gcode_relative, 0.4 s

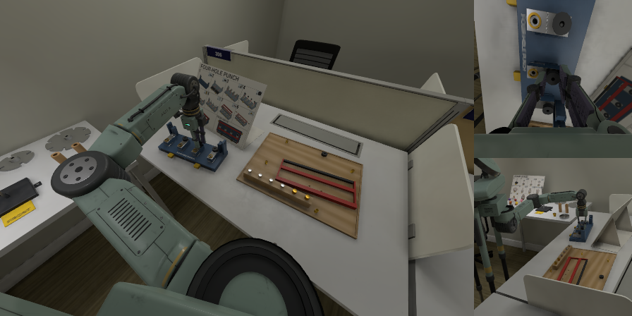R 707 288 72, 0 0 -100, 100 -10 0, 23. Base. Head 12 48. Camera 233 16 543, 65 14 -74, 21 -98 0

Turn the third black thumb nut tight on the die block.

G91 G1 X-0.6 Y-0.1 Z0.1 A0.0 B0.1 C-2.2 S14.4
